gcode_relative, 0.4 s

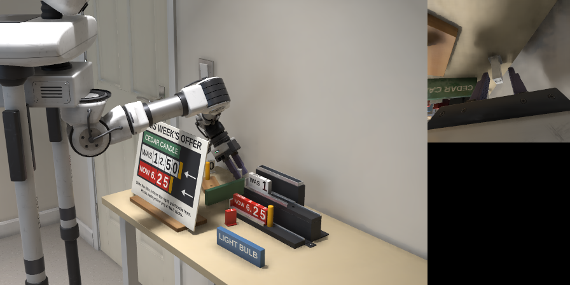R 651 418 32, 52 -26 -81, 44 90 -1, 42. Base. Camera 617 -1460 753, -3 95 -31, 100 3 0

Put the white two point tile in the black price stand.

G91 G1 X0.3 Y0.7 Z-1.4 A-0.1 B0.0 C0.4 S1.7
